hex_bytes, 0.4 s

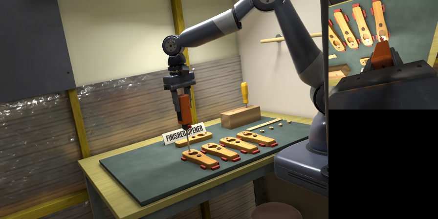R 36 222 1070, 0 100 0, -84 0 -54, 42. Base. Camera 437, -3 20 98, 99 15 0

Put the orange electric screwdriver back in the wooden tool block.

7896AD5C68078097F3B5A800800800
